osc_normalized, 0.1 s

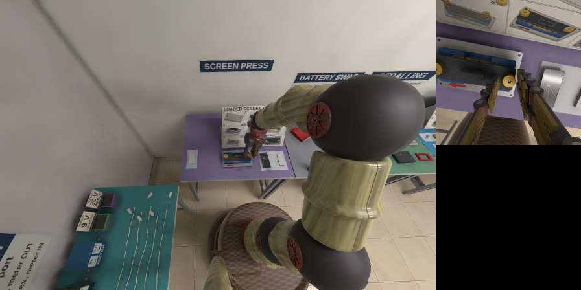R 437 -20 764, 0 0 -100, 18 -98 0, 33. Camera 44 186 1507, 53 -4 -85, -8 -100 0

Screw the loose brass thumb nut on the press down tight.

[0.000, -0.001, 0.036, 0.000, 0.000, 0.000, 0.51]
